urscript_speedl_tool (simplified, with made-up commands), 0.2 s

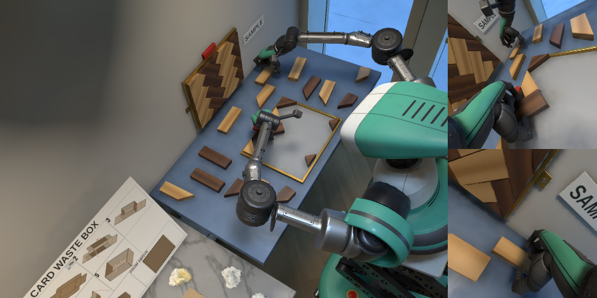R 20 1162 1212, 1 100 -1, -83 1 56, 30, tips 16 16 107, 16 78 108, 6 44 74, -10 40 66, -21 40 59. L 1 1169 904, 1 100 2, 18 2 -98, 23, tips 17 -21 107, 17 -72 108, 6 -45 63, -10 -43 56, -22 -42 51. Base. Camera 1990, -12 81 58, 99 14 0

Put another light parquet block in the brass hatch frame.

right: speedl(in_tool([-0.002, 0.019, 0.001, -0.04, -0.02, 0.00]), a=5)
right: rq_move(174)
right: set_thumb([0.000, 0.000, 0.000])
right: set_index([0.000, 0.000, 0.000])
right: set_middle([0.000, 0.000, 0.000])
right: set_ring([0.000, 0.000, 0.000])
right: set_little([0.000, 0.000, 0.000])
left: speedl(in_tool([0.000, 0.000, 0.000, 0.00, 0.00, 0.00]), a=5)
left: rq_move(235)
left: set_thumb([0.000, 0.000, 0.000])
left: set_index([0.000, 0.000, 0.000])
left: set_middle([0.000, 0.000, 0.000])
left: set_ring([0.000, 0.000, 0.000])
left: set_little([0.000, 0.000, 0.000])
set_base([0.000, 0.000, 0.00])
